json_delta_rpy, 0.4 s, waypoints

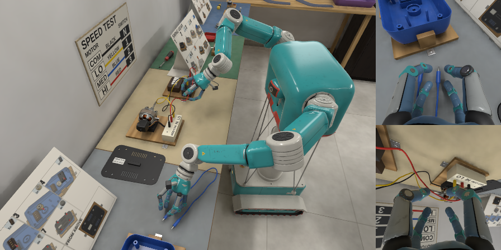R 560 38 144, 71 11 -70, 32 83 46, 46, tips 0 -30 123, 30 0 123, 0 29 123, -30 0 123. L 615 562 43, 41 60 -68, 86 -1 51, 37, tips 0 24 123, 24 0 123, 0 -26 123, -24 0 123. Base. Camera 529 920 823, 2 -70 -71, -100 -3 -1

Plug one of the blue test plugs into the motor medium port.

{"right": {"position": {"x": -0.2, "y": 0.0, "z": 0.1}, "thumb": {"thumb_x": 0.0, "thumb_y": 0.1, "thumb_z": 0.2}, "index": {"index_x": 0.4, "index_y": 0.0, "index_z": 0.1}, "middle": {"middle_x": 0.0, "middle_y": 0.5, "middle_z": 0.3}, "ring": {"ring_x": -0.4, "ring_y": 0.0, "ring_z": 0.1}}, "left": {"position": {"x": 2.9, "y": 6.2, "z": -23.1}, "rotation": {"roll": 0.0, "pitch": 0.0, "yaw": -0.6}, "grip": 0.26, "thumb": {"thumb_x": 0.0, "thumb_y": -1.3, "thumb_z": -0.1}, "index": {"index_x": -1.1, "index_y": 0.0, "index_z": -0.1}, "middle": {"middle_x": 0.0, "middle_y": 2.5, "middle_z": -0.1}, "ring": {"ring_x": 1.1, "ring_y": 0.0, "ring_z": -0.1}}, "base": {"forward": 0.1, "left": 0.0, "turn_left": 0.0}}
